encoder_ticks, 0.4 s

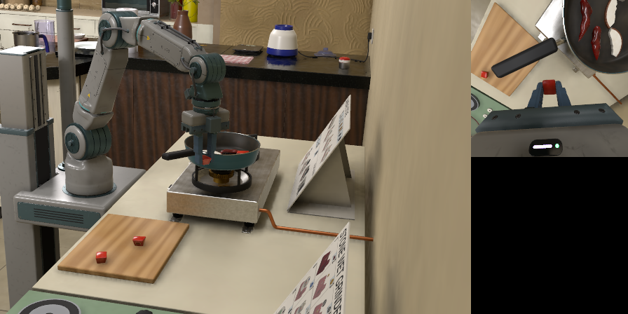R joints 27 19 -6 85 2 76 10, 496 -261 215, 0 0 -100, 67 74 0, 24. Torso joints 390. Base. Camera 862 -1668 719, -19 93 -32, 98 22 4
2351,2262,1985,3020,2067,2909,2161,24,390,0,0,2048

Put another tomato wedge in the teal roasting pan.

2243,2242,2045,3011,2048,2940,2198,15,390,0,0,2048
